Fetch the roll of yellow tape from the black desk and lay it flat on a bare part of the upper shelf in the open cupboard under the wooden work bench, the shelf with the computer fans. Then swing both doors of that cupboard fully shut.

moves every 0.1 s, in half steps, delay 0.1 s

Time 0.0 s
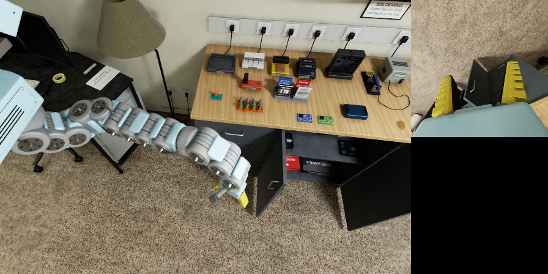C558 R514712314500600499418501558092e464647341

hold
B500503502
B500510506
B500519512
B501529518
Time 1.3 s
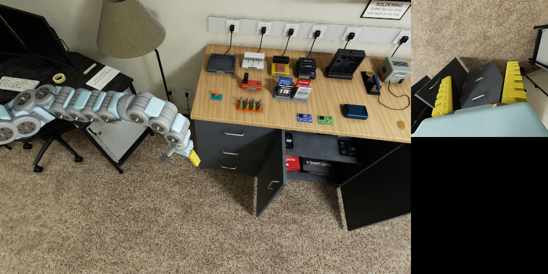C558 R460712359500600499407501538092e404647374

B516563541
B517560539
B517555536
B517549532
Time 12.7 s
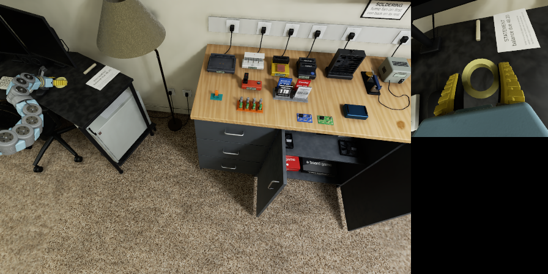C558 R257753514528566570593501462071e270722422

R589484441500528498500e538494461
R591484443500528500500e536496463
R592482445500528500500
R594482444500528498500
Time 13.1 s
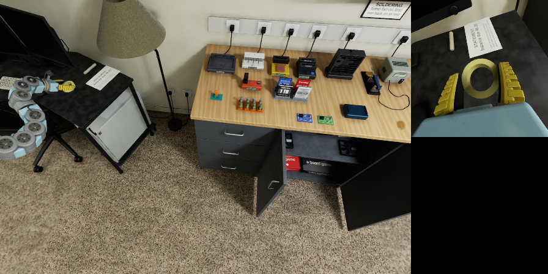C558 R276750501541566563583501445071e278721413

R592482449500526498500
R595484452500524498500
R590484459500522498500
R577486468500520498500
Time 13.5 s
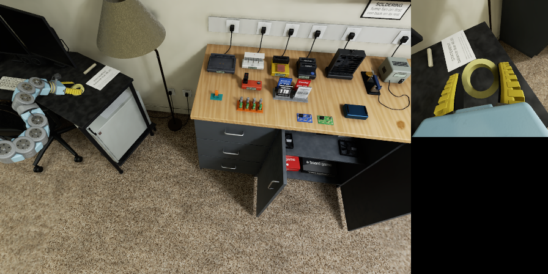C558 R296746491552565555572500431071e286719406

R559488477500514498500
R541490482502510500500
R523494490502506500500
hold
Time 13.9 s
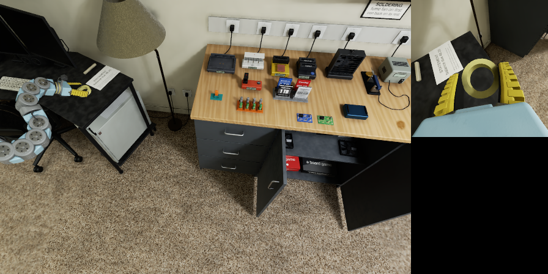C558 R306744487557565551566500425071e289718403

R500500502
hold
B500499500
B499497502
B496493507
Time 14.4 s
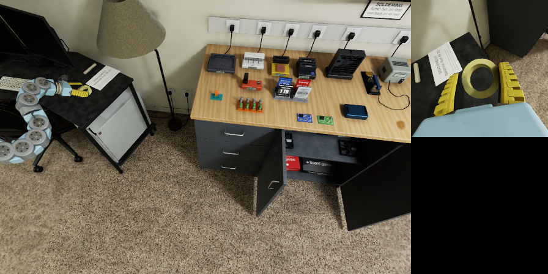C558 R306744487557565551566500425071e290718403

B494488512
B492482516
B489477521
B485473526
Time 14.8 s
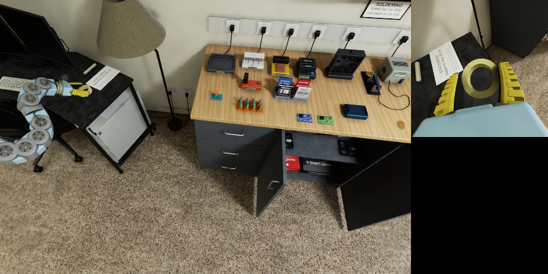C558 R306744488555565553569500428071e294718404

B482469530
B480464533
B477460537
B473457541
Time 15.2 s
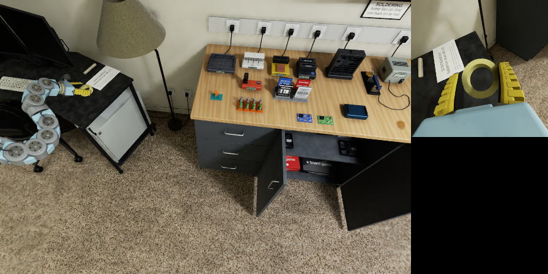C558 R308744490550564558576500435071e305718405

B469455544
B465453546
B461451549
B457450551
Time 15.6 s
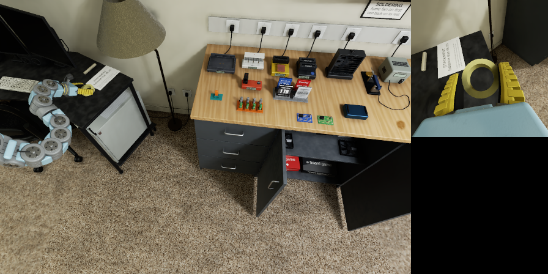C558 R311744489541565564584500446071e319718404

B454449552
B451450553
B448452554
B446453555
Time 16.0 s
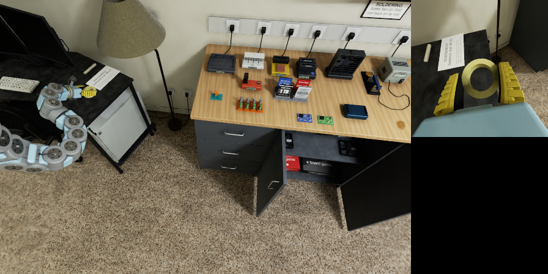C558 R315744484530565570592500460071e337718401

B444455555
B442459554
B441462553
B442465552
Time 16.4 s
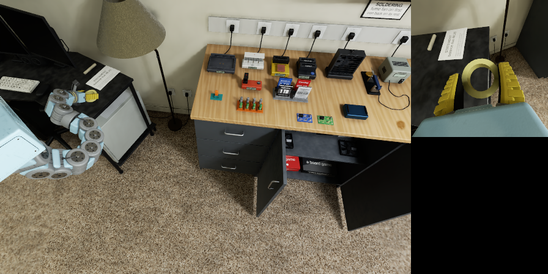C558 R319744474518565574597500476071e355718395

B444469550
B445473548
B448477545
B451480542
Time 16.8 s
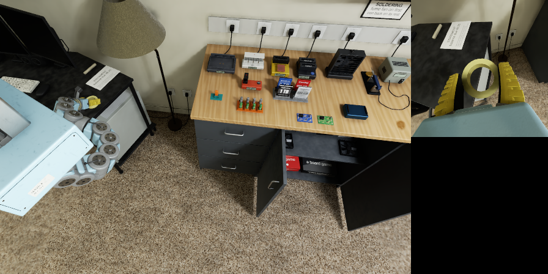C558 R324744462507565576600500491071e371718389

B454484539
B458487536
B463489532
B468491528
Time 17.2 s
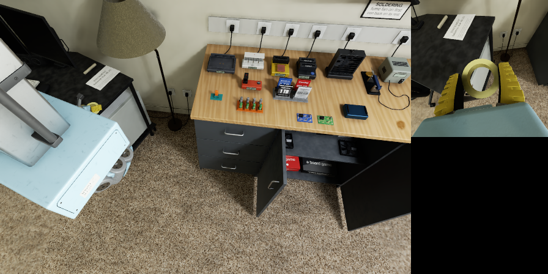C558 R328744450498565576600500503071e382718383

B473493523
B478495519
B484497514
B489498510
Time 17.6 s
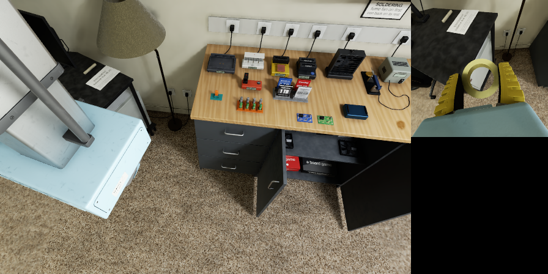C558 R330744442492565576600500510071e388718380

B494499505
hold
B497499499
B492499499
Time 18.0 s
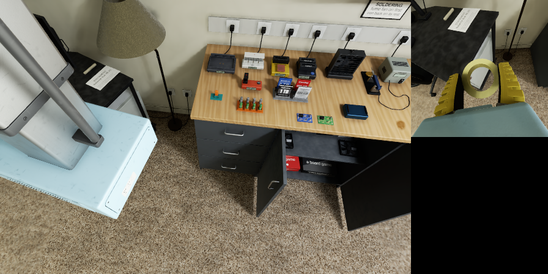C558 R330744441491565576599500511071e389718379

B487498500
B484497500
B480497500
B476496500
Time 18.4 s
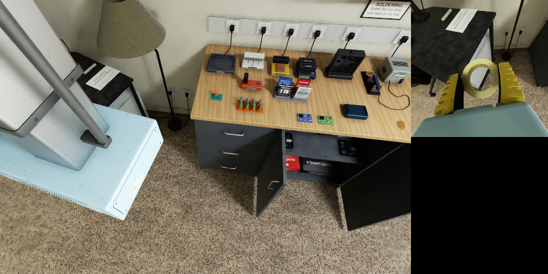C558 R336744440491565576599500511071e396718378

B473495500
B469495500
B466494500
B462493500
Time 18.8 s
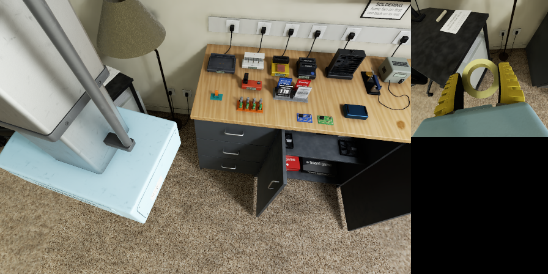C558 R349744438491565576599500511071e410718376

B459493500
B456493499
B453492499
B450491500
